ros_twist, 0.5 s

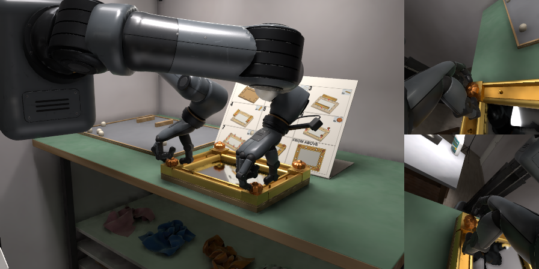R 467 -210 50, -1 -1 -100, -100 6 1, 27, tips 17 18 108, 27 78 109, 6 44 75, -13 41 66. L 386 46 47, 0 0 -100, 74 -68 0, 22, tips 17 -20 108, 26 -72 109, 6 -44 75, -13 -40 67. Base. Camera -112 -860 393, 53 81 -25, 84 -55 1

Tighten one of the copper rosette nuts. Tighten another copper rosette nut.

right_twist: {linear: {x: -0.005, y: -0.003, z: -0.004}, angular: {x: 0.01, y: 0.01, z: 1.03}}
right_gripper: {position: 0.024}
right_thumb: {thumb_x: 0.000, thumb_y: 0.000, thumb_z: 0.000}
right_index: {index_x: 0.000, index_y: -0.006, index_z: 0.001}
right_middle: {middle_x: 0.000, middle_y: 0.000, middle_z: 0.000}
right_ring: {ring_x: 0.000, ring_y: 0.000, ring_z: 0.000}
left_twist: {linear: {x: 0.000, y: 0.000, z: 0.000}, angular: {x: 0.00, y: 0.00, z: 0.00}}
left_gripper: {position: 0.022}
left_thumb: {thumb_x: 0.000, thumb_y: 0.000, thumb_z: 0.000}
left_index: {index_x: 0.000, index_y: 0.000, index_z: 0.000}
left_middle: {middle_x: 0.000, middle_y: 0.000, middle_z: 0.000}
left_ring: {ring_x: 0.000, ring_y: 0.000, ring_z: 0.000}
cmd_vel: {linear: {x: 0.000, y: 0.000}, angular: {z: -0.002}}
